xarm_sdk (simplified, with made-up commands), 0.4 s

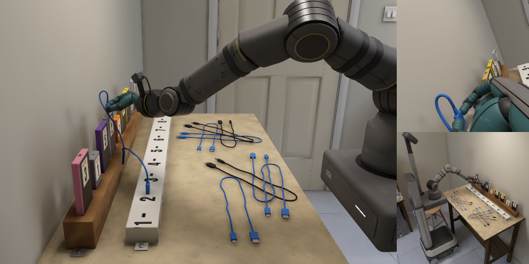R 693 -202 999, 95 -5 -32, -4 -100 4, 2, tips 15 28 91, 16 48 92, 6 38 52. Base. Camera 502 697 1243, -4 -94 -33, -100 4 1
arm.set_servo_cartesian([692.8, -201.6, 998.7, 172.9, -71.1, 4.7])
arm.set_gripper_position(23)
arm.move_thumb(14.8, 28.0, 90.8)
arm.move_index(15.8, 48.1, 91.5)
arm.move_middle(5.6, 37.5, 52.4)
base.move(0.0, 0.0, 0.0)

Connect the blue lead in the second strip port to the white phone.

arm.set_servo_cartesian([693.7, -201.0, 1001.4, 176.0, -70.7, 1.8])
arm.set_gripper_position(0)
arm.move_thumb(16.8, 49.7, 76.4)
arm.move_index(19.6, 28.0, 76.4)
arm.move_middle(5.6, 37.5, 52.3)
base.move(0.1, 0.1, 0.0)
